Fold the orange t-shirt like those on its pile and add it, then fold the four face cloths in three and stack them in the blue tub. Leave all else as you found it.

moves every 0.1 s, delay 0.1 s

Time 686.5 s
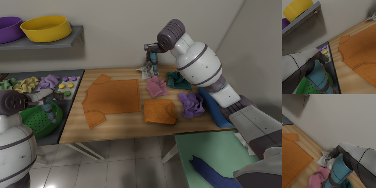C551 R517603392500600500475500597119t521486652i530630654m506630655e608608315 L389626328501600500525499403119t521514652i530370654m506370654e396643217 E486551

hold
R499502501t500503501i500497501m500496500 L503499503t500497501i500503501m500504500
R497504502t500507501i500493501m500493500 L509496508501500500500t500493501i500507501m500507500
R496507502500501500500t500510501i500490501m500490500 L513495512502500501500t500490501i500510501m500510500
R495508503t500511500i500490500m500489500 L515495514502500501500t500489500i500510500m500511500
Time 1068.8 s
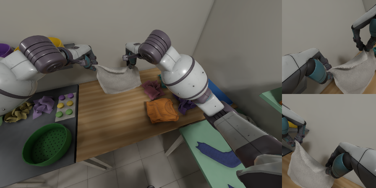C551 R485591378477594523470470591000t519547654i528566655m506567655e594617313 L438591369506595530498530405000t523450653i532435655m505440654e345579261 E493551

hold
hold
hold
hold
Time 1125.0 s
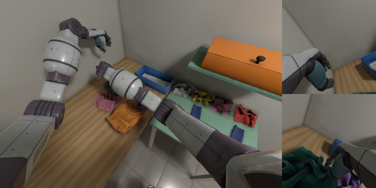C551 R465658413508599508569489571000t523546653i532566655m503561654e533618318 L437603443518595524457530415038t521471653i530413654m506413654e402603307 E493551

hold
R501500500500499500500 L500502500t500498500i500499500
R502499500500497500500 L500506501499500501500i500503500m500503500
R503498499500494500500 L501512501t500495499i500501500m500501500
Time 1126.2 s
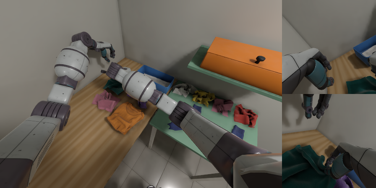C551 R472655412504599510534489594000t524547653i532566655m503561654e556623316 L440631443511599513451516414031t521467654i530416655m506416655e407607307 E493551

R509497498500488503500 L509543497495500505500
R508497499500490503500e525499499 L509538497496500504500
R507498499500491502500 L507534497496500504500
R505498499500492502500 L507528498497500503500
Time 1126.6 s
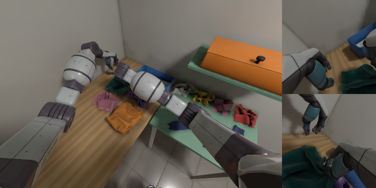C551 R475653411499599511519490598000t524547653i532566655m503561654e566623315 L443648441504600506450507413033t521469653i530416655m506416654e411609307 E493551

R504498499500494502500 L506522498498500503500
R504500499500495501500 L505519498498500502500
R502500500 L503510499
hold
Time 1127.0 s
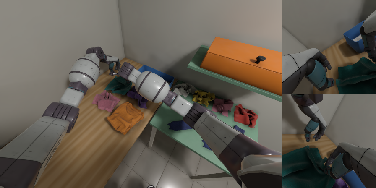C551 R477653411497599511512490599000t524547653i532566655m503561654e571623315 L445655441502600503450503413033t521469653i530416655m506416654e414610307 E493551

hold
hold
hold
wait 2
R501500500500500503500 L504501499498501501500
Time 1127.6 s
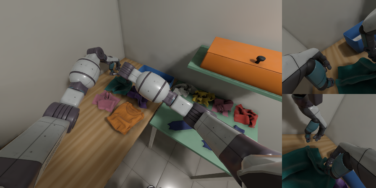C551 R477653411497599511512490599000t524547653i532566655m503561654e571623315 L445655441502600503450504413033t521469653i530416655m506416654e414610307 E493551

R502501499500499506500 L509502497497502502500
R503502499501499508500 L514503496496503503500
R504502500501499509500 L517505496495504503500
R503502500502499512500 L517507496494504504500
